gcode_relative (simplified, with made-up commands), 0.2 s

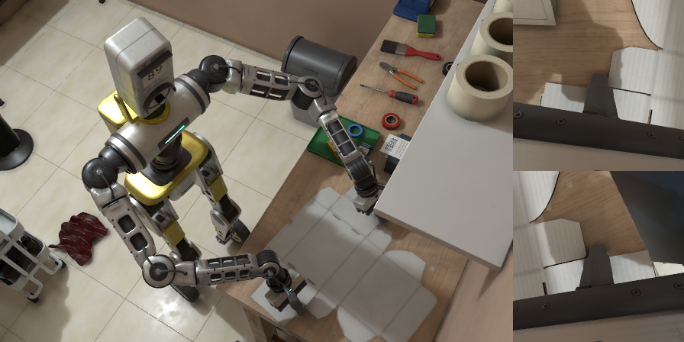R 624 -93 16, 55 -4 -84, -7 -100 0, 0. L 642 297 17, 54 -4 -84, -6 -100 0, 0. Base. Camera 910 -414 1560, -39 33 -86, 75 65 -9

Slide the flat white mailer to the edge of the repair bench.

T1 G91 G1 X-19.9 Y-5.6 Z-0.3 A0.1 B2.3 C1.3 S0.0
T2 G91 G1 X-31.3 Y-5.6 Z-0.2 A0.0 B2.3 C1.6 S0.0
